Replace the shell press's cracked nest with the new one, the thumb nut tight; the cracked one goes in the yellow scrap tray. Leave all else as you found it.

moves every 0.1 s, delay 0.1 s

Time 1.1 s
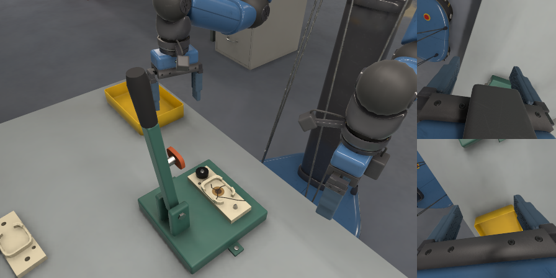C541 R481612410498600495410496456094e529579473 L558618344496600500438498422094e609582403

hold
R498494502499494502500 L498494498498505501500
R495485504497484505500 L494486494495514503500
R490474507495473510500 L489475489492525504500
R486464509494463515500 L485466484488535504500
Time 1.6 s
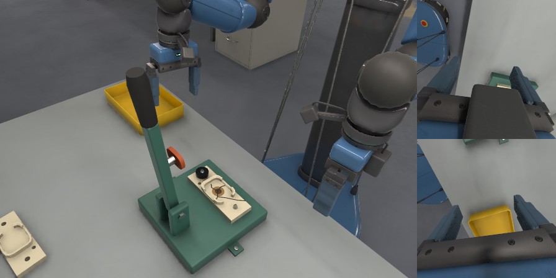C541 R479608411494599491419490442094e529579474 L556614342493600496427492432094e609582403

R484459510495458518500 L482459481484540504500
R484459511497458520500 L481457481482542502500
R486465509499465518500 L481458481481541500500
R491476506500475514500 L482461482481538499500
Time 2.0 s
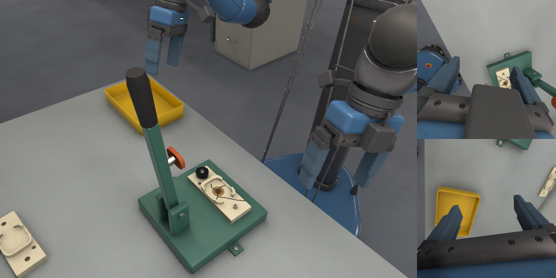C541 R472590416477594476472470409094e530581478 L548596334481596479403479489094e605580399

R494485503500484509500 L486468485484530499500
R497491502500490506500 L490478490488521498500
R498494501500495503500 L494486494492513499500
L496491496495508499500
